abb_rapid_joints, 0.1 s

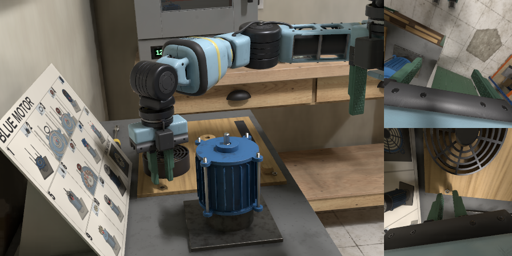R joints 122 21 -98 52 96 -87 -67, 671 -215 42, 0 -1 -100, -99 -13 0, 21. L joints 142 36 -82 107 115 -105 76, 430 144 251, 0 0 -100, 0 100 0, 110. Torso joints 381. Base. Camera 837 624 479, -25 -90 -36, -95 29 -6
T_ROB_R: MoveAbsJ [121.9,20.9,-97.6,51.5,95.9,-86.6,-67.1], vmax, fine, tool0;
T_ROB_R: g_MoveTo 20.7;
T_ROB_L: MoveAbsJ [142.2,35.7,-81.8,106.7,115.1,-104.6,75.6], vmax, fine, tool0;
T_ROB_L: g_MoveTo 110.0;
Set_torso [380.9];
Set_base [0.0,0.0,0.0];

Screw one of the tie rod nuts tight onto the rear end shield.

T_ROB_R: MoveAbsJ [121.6,20.9,-97.4,51.2,95.6,-86.6,-60.4], vmax, fine, tool0;
